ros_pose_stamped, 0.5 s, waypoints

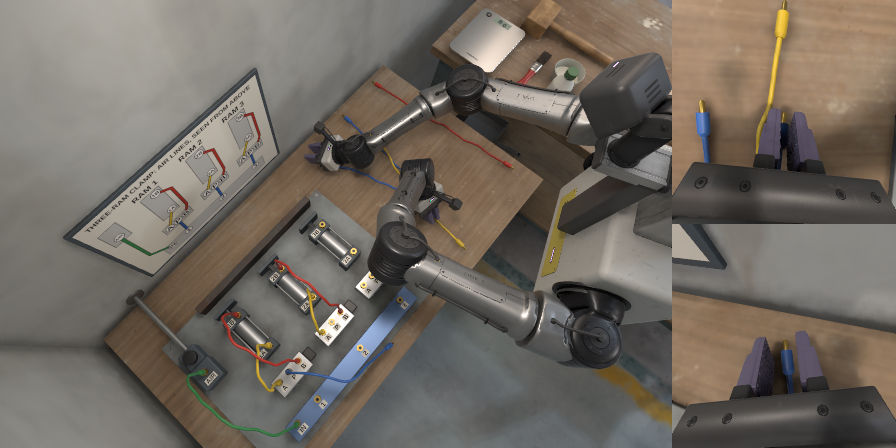R 744 -80 31, 82 5 -57, 6 -100 0, 26. L 346 -23 38, -48 24 -85, 44 90 0, 11. Base. Camera 453 441 1170, 12 -28 -95, -92 -38 0
right_pose: {position: {x: 0.7441, y: -0.0796, z: 0.0306}, orientation: {x: -0.887, y: -0.026, z: -0.461, w: 0.014}}
right_gripper: {position: 0.0264}
left_pose: {position: {x: 0.3463, y: -0.0233, z: 0.0376}, orientation: {x: -0.219, y: -0.935, z: -0.062, w: 0.271}}
left_gripper: {position: 0.0111}
base: {forward: 0.0000, left: 0.0000, turn_left: 0.000}

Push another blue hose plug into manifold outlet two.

right_pose: {position: {x: 0.7444, y: -0.0805, z: 0.0205}, orientation: {x: -0.887, y: -0.026, z: -0.461, w: 0.014}}
right_gripper: {position: 0.0003}
left_pose: {position: {x: 0.3467, y: -0.0234, z: 0.0375}, orientation: {x: -0.219, y: -0.935, z: -0.062, w: 0.271}}
left_gripper: {position: 0.0000}
base: {forward: 0.0000, left: 0.0001, turn_left: 0.000}
